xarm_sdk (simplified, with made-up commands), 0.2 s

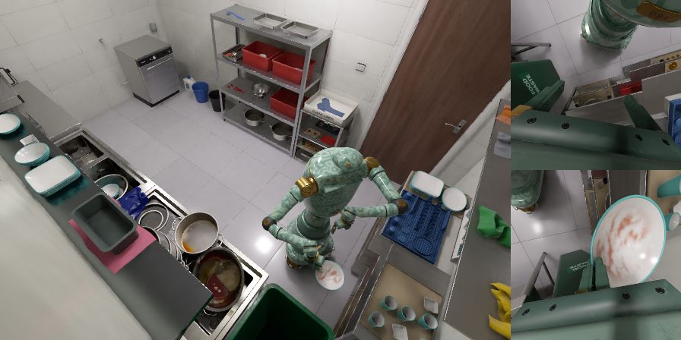R 440 -318 989, 34 23 -91, 75 51 41, 2. L 280 -55 1009, 0 0 -100, 0 100 0, 110. Base. Camera 778 -856 2499, -60 24 -76, 36 93 1
right.set_servo_cartesian([440.3, -318.0, 989.0, 155.8, 0.2, 124.0])
right.set_gripper_position(19)
left.set_servo_cartesian([280.1, -55.3, 1009.4, 180.0, -0.1, -180.0])
left.set_gripper_position(850)
base.move(0.0, 0.0, 0.0)

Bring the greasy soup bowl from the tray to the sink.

right.set_servo_cartesian([439.9, -318.3, 989.6, 155.5, 0.2, 124.0])
right.set_gripper_position(0)
left.set_servo_cartesian([279.5, -55.8, 1009.6, 180.0, 0.0, -180.0])
base.move(-25.1, -28.0, -2.9)
